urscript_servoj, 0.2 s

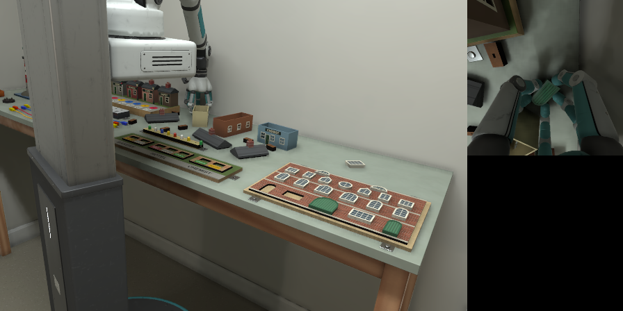R joints -42 68 69 0 42 90, 541 434 867, 0 0 -100, 67 -74 0, 35, tips 0 -22 147, 31 -10 147, 13 18 148, -19 27 147, -32 -11 146. Torso joints 829. Base. Camera -316 -819 1244, 61 71 -35, 77 -63 6
servoj([-0.7317, 1.1876, 1.2115, 0.0039, 0.7374, 1.5642])
rq_move(198)
set_thumb([0.000, -0.022, 0.147])
set_index([0.031, -0.010, 0.147])
set_middle([0.013, 0.018, 0.148])
set_ring([-0.019, 0.027, 0.147])
set_little([-0.032, -0.011, 0.146])
set_torso([0.829])
set_base([0.000, 0.000, 0.0000])

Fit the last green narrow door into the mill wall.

rq_move(225)
set_thumb([0.000, -0.018, 0.145])
set_index([0.026, -0.008, 0.145])
set_middle([0.010, 0.014, 0.145])
set_ring([-0.016, 0.022, 0.145])
set_little([-0.027, -0.009, 0.145])
set_base([0.000, 0.000, 0.0001])
